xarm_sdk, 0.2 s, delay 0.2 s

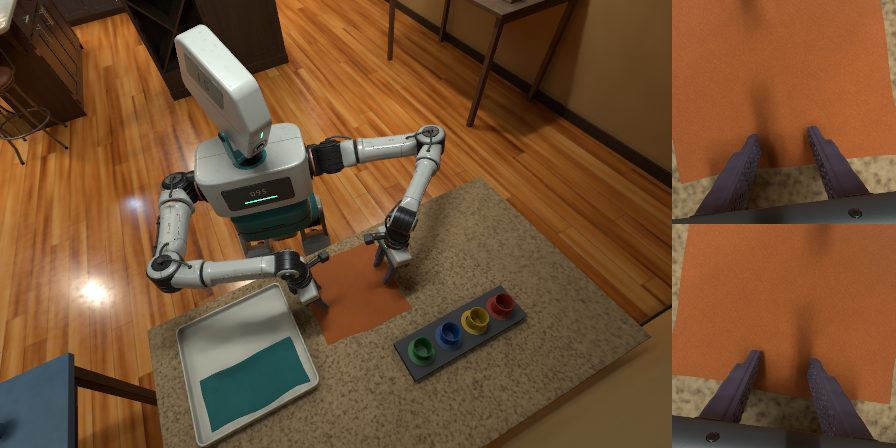R 410 106 26, -3 21 -98, 99 15 0, 56. L 378 316 24, 3 -21 -98, -99 -15 0, 56. Base. Camera 842 141 995, -58 6 -81, 22 97 -8
right.set_servo_cartesian([409.8, 106.1, 26.2, -179.9, -12.1, 98.5])
right.set_gripper_position(372)
left.set_servo_cartesian([377.7, 315.7, 24.4, -179.9, -12.1, -81.4])
left.set_gripper_position(372)
base.move(0.0, 0.0, 0.0)

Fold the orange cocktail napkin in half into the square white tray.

right.set_servo_cartesian([409.9, 106.3, 22.4, -179.9, -12.1, 98.5])
left.set_servo_cartesian([378.0, 314.8, 18.5, -179.9, -12.1, -81.3])
